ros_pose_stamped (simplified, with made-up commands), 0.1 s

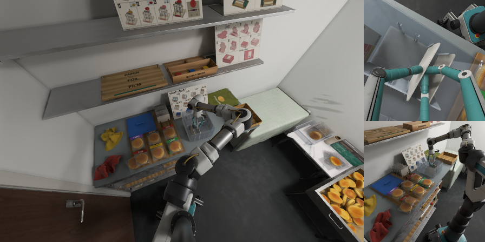R 81 -659 129, -17 21 -96, 78 63 0, 4, tips 0 -10 199, 6 5 199, -7 5 199. Base. Head -68 56. Camera 3 -79 1097, 21 -51 -84, -93 -37 0
pose: {position: {x: 0.0809, y: -0.6587, z: 0.1289}, orientation: {x: -0.426, y: -0.894, z: -0.060, w: 0.123}}
gripper: {position: 0.0042}
thumb: {thumb_x: 0.0000, thumb_y: -0.0101, thumb_z: 0.1994}
index: {index_x: 0.0055, index_y: 0.0047, index_z: 0.1993}
middle: {middle_x: -0.0066, middle_y: 0.0048, middle_z: 0.1993}
base: {forward: 0.0000, left: 0.0000, turn_left: 0.000}
head: {pan: -1.190, tilt: 0.982}

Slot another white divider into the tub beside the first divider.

pose: {position: {x: 0.0876, y: -0.6567, z: 0.1744}, orientation: {x: -0.441, y: -0.887, z: -0.061, w: 0.121}}
gripper: {position: 0.0100}
thumb: {thumb_x: 0.0000, thumb_y: -0.0147, thumb_z: 0.1993}
index: {index_x: 0.0105, index_y: 0.0072, index_z: 0.1992}
middle: {middle_x: -0.0109, middle_y: 0.0066, middle_z: 0.1990}
base: {forward: 0.0001, left: 0.0000, turn_left: 0.000}
head: {pan: -1.188, tilt: 0.982}
